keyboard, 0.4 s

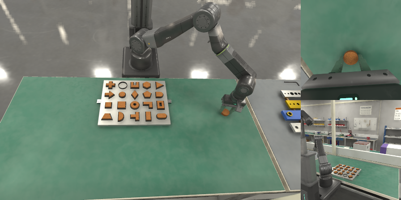R 499 834 555, 0 100 0, -99 0 15, 45. Base. Camera 853, 6 80 59, 100 -7 0

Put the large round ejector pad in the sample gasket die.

> a8 r19 w2 x10
